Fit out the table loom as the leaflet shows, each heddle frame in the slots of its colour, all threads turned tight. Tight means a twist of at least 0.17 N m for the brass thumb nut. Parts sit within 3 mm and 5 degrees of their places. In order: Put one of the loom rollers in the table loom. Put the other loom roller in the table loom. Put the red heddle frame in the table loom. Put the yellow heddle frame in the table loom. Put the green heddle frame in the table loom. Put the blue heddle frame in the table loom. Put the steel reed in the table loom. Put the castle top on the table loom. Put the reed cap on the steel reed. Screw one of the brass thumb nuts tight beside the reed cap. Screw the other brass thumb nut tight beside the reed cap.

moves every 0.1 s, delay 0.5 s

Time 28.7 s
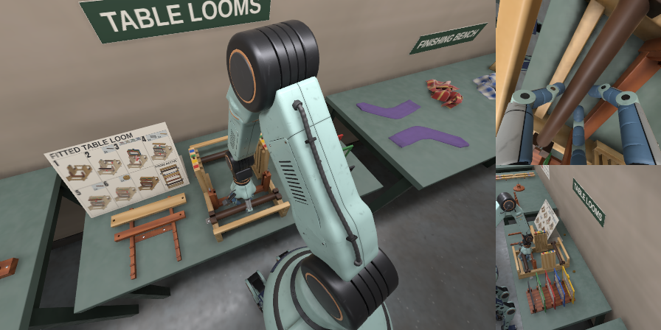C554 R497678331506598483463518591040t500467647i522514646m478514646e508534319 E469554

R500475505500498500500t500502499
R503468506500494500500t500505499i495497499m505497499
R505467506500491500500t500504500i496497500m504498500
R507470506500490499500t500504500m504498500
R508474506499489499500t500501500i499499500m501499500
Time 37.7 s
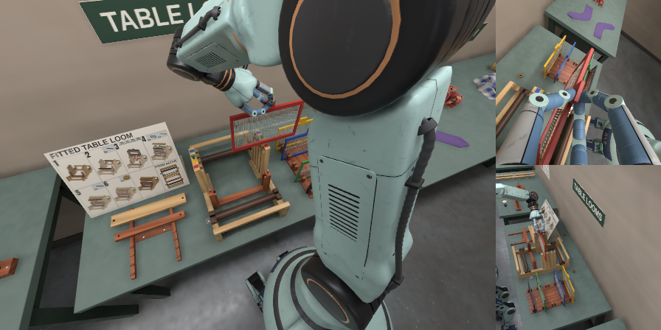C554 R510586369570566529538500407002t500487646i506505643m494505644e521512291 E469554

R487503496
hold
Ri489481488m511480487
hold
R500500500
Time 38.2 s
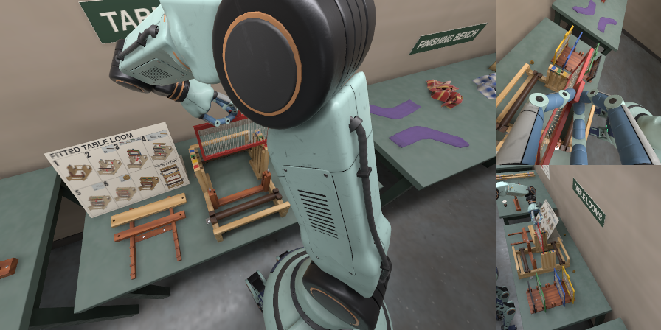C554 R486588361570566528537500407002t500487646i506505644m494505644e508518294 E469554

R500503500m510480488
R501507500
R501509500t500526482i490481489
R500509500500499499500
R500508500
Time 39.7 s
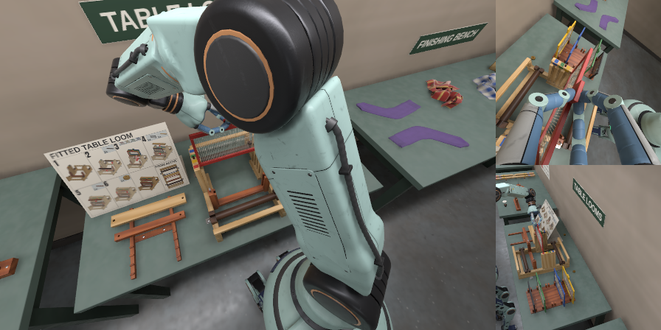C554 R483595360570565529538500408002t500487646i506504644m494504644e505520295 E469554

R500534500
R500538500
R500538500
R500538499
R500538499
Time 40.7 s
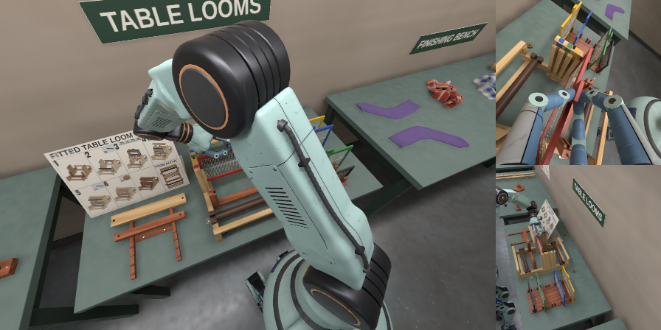C554 R483623360571565528537499407002t500487646i506504644m494504644e496529302 E469554

R500511500
R500506500
hold
hold
Rt500515491i494493495m506493495
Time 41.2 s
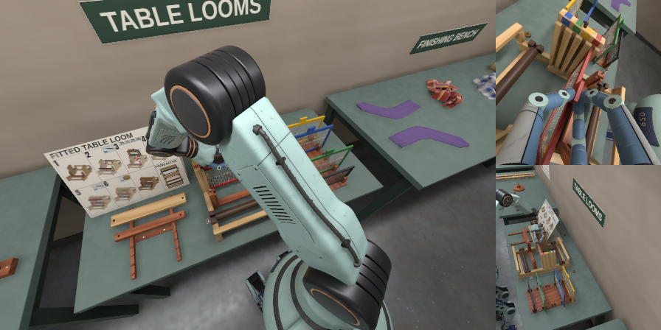C554 R483639360571565528537499407002t500487646i506504644m494504644e489537307 E469554

Rt500499500i499500500m501500500
Rt500498500i502501500m498501500
Rt500496500i503501500m496501500
hold
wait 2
Rt500502500i502501500m499501500
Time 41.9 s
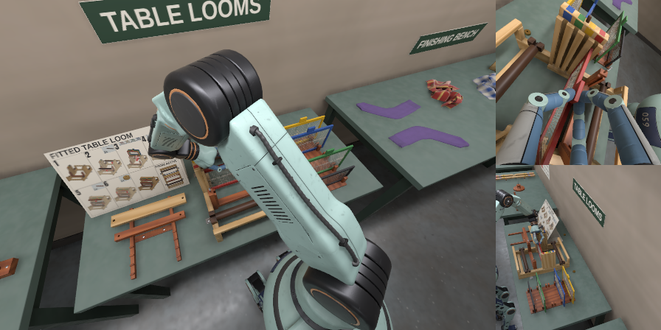C554 R483642360571565528537499407005t500485646i506506644m494505644e488539308 E469554

Rt500501500i505502501m496502501
Rt500500501i506502502m495502502
Rm496502502
hold
Rt500499500i502501501m498501501
R500494500
R500481500
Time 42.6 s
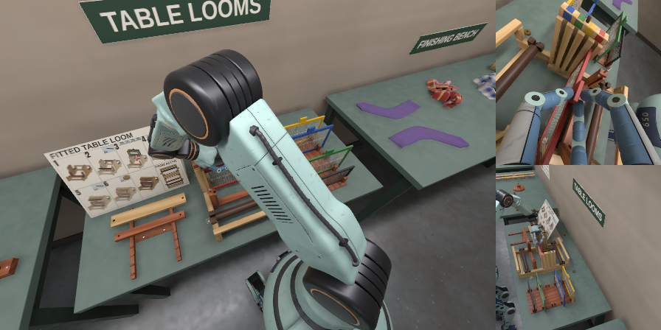C554 R483642360571565528537499407012t500483646i510507644m489507644e488539308 E469554

R506472505i501501500
R518471515
R530475525t500499500i501501500m499501500
R537481531
R539485534501500499500t500499500i501501500m498501500
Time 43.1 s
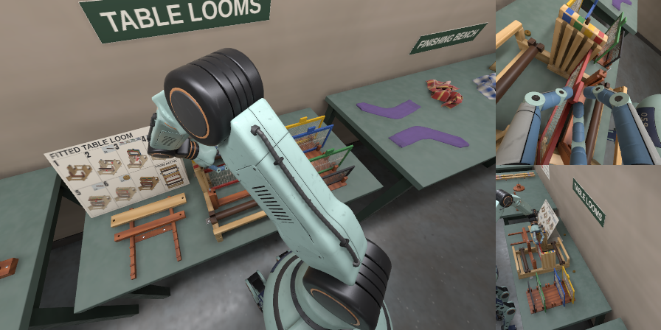C554 R483639360571565528537499407020t500482646i515509646m485509647e489538307 E469554

R540487534t500499500
R540490534t500499500i501500500
R541494535t500499500i501500500
R542499536t500499500i501500500m499501500
R541504535501499499500t500499500
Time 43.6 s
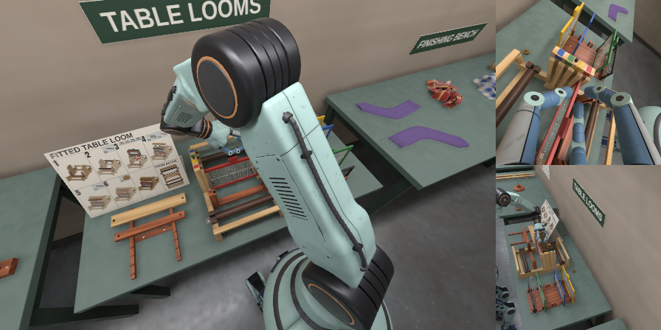C554 R496626371571565527537499407022t500481646i516510646m484510647e499530308 E469554

R540509535t500499500i501501500
R539513534t500499500
R539517533t500499500i502501500m499500500
R538520532501500500500t500499500
R536521531t500499500
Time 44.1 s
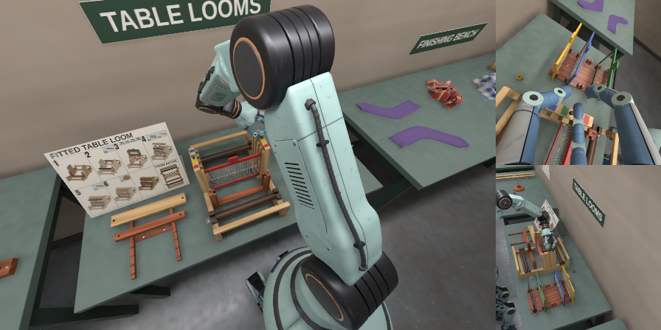C554 R519623390571565528537499407025t500480646i518510646m482510647e510529314 E469554

R535521530t500499500m499501500
R529518526501499499500
R521514519
R512508511
hold
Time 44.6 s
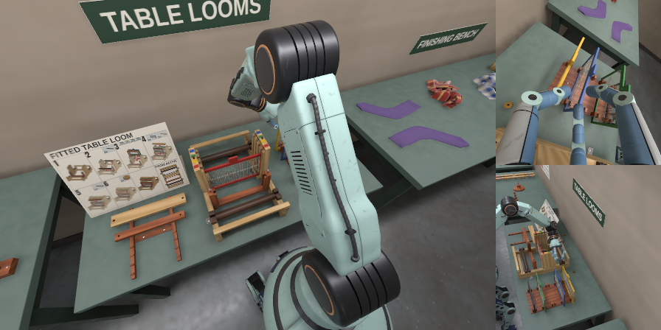C554 R540631409572564528537499407028t500478646i519511646m481511647e517536326 E469554

hold
hold
hold
R506506503
R513512506
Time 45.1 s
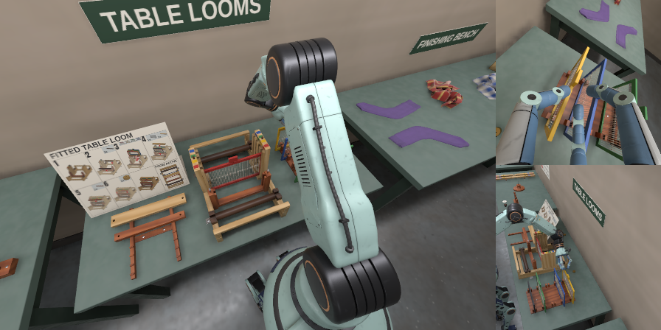C554 R552639419572563529537499407029t500477646i520511646m480512647e523544335 E469554

R518516508
R519516508
R515514506
R512510505
R506506503
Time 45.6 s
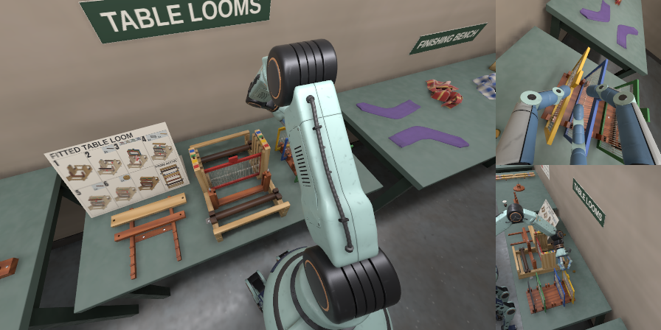C554 R554640420572563529538500407029t500477646i520511646m480512647e523545336 E469554

hold
hold
Rt500505500i496498500m504497500
R500500500500501500500
Rt500505500i496498500m505497500
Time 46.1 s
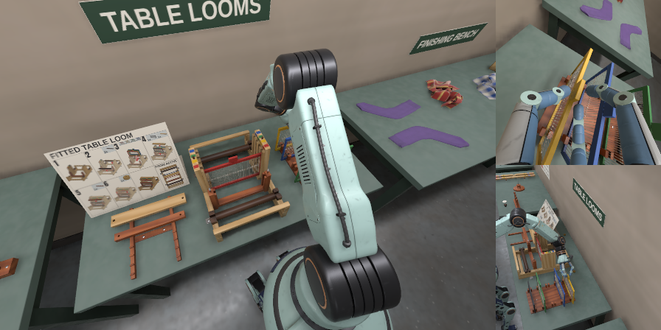C554 R562647423572563529538499407029t500477646i520511646m480512647e527550340 E469554

R500500500t500505500i496497500m505497500
Rt500505500i496498500m505497500
Rt500505500i496497500m505497500
Rt500503500i496498500m505497500
Rt500499500i495497500m500500499
hold
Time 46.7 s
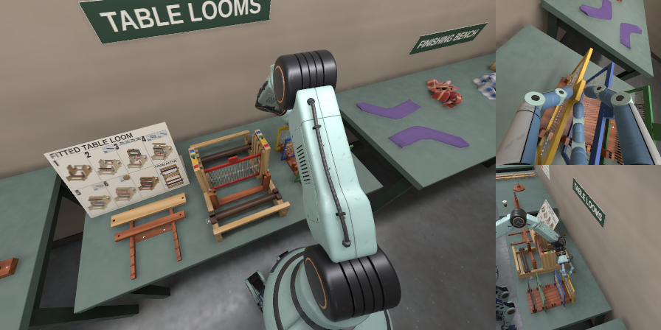C554 R562648423572563528537500407021t500482646i516510647m484509647e527551340 E469554

Ri495496499
Rt500503499i498498499m502498500
Rt500512494i488493492m513492493
Rt500521489i479487484m523486485
Rt500525484i474483477m527484478
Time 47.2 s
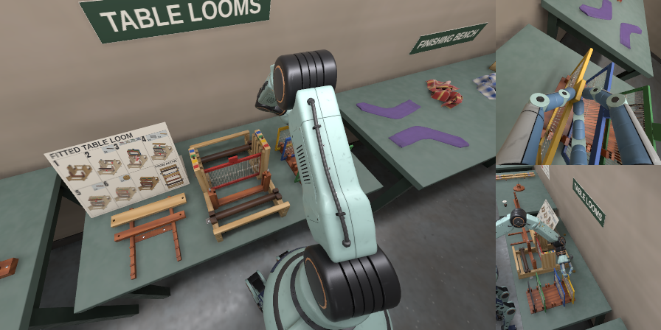C554 R562648423572563528537500407012t500485647i512507647m489507648e527551340 E469554

Ri477483480m523484481
Rt500524485i478483480
Rm523485480
Rt500523486i479483481
hold
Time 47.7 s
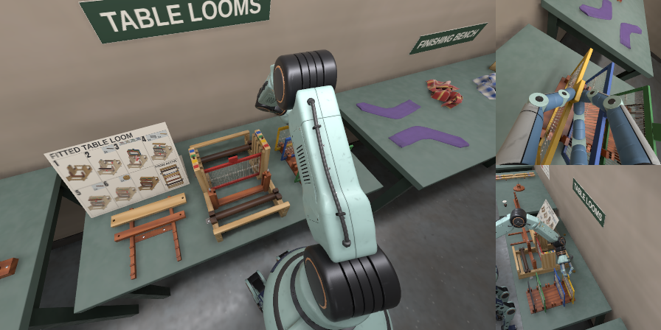C554 R562648423572563528537500407004t500486646i505505645m493505645e527551340 E469554

R500497500
R500487500
R499474499
R497463497
R493458494i479482481
R487453491500500500500i476484479
R481451488
R479450485
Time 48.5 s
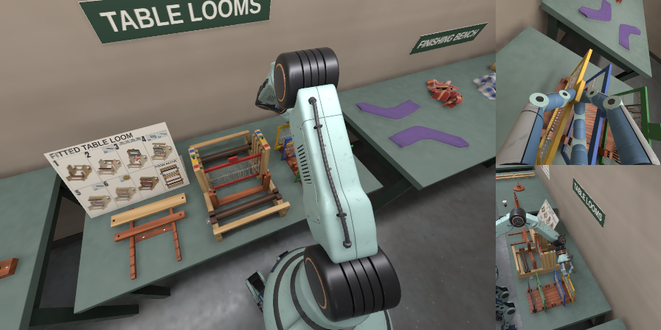C554 R562644423572563528537500407002t500487646i505505645m495505644e527550339 E469554

R480450485
R480451486
R479451485
R476453483
R472457481
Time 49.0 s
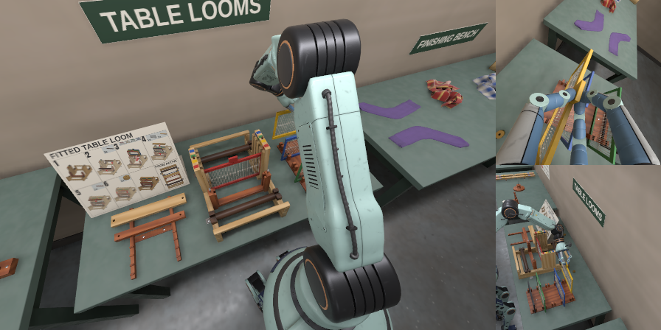C554 R555619419572563529537500407002t500487646i505505645m494505644e526536329 E469554

R466469477
R460481472
R457490469
R455495468
R455497469
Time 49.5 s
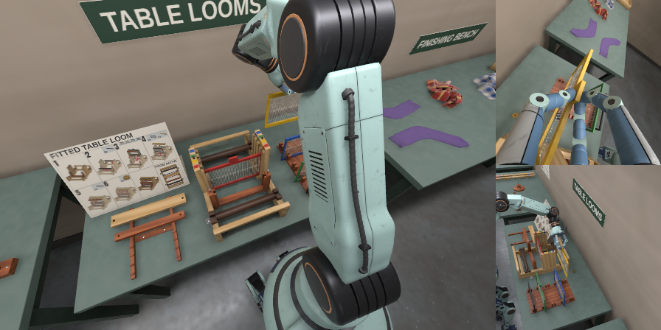C554 R543593410572563529537500407002t500487646i505505645m494505644e524524316 E469554

R455498469
R455498469
R454498468
R455499468
R455502469
